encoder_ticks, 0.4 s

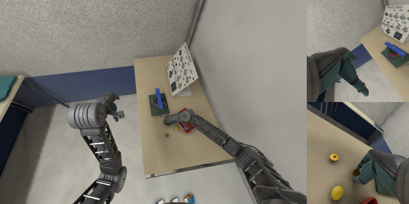R joints 14 39 -44 90 71 -51 -59, 424 -160 17, 0 0 -100, 22 98 0, 12, tips 15 27 125, 15 65 126, 6 44 74, -10 40 66. L joints 16 -10 -15 134 -16 -115 3, 451 140 380, 0 0 -100, -100 0 0, 96, tips 15 12 123, 21 -106 124, 4 -106 125, -13 -107 122. Torso joints 552. Base. Head -9 63. Camera 223 -9 847, 45 -7 -89, -15 -99 0
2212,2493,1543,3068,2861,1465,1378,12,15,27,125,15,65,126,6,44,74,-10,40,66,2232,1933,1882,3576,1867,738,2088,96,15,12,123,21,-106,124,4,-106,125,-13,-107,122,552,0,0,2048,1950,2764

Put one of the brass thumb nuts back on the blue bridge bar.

2212,2499,1545,3081,2858,1460,1389,0,17,46,119,18,47,119,6,44,70,-10,40,62,2232,1933,1882,3576,1867,738,2088,96,15,12,123,21,-106,124,4,-106,125,-13,-107,122,552,0,0,2048,1950,2763
